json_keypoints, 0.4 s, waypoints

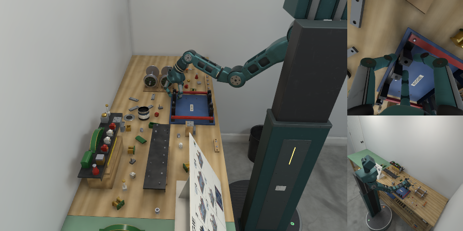R 265 519 50, -1 -1 -100, -3 -100 1, 44, tips 0 -31 153, 26 15 152, -27 15 152. Base. Camera -1068 487 854, 81 3 -58, 4 -100 1
{"arm": {"points": [265.5, 520.9, 169.9, 265.9, 551.5, 49.5, 263.7, 487.1, 50.4], "thumb": [0.0, -30.5, 152.6], "index": [26.1, 15.1, 152.3], "middle": [-26.7, 15.4, 152.2]}, "base": [0.0, 0.0, 0.000]}

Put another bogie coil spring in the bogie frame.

{"arm": {"points": [265.9, 520.5, 230.1, 266.3, 548.2, 109.7, 264.4, 489.7, 110.5], "thumb": [0.0, -27.2, 152.6], "index": [24.1, 14.1, 153.0], "middle": [-23.7, 13.4, 152.2]}, "base": [0.1, 0.0, 0.000]}
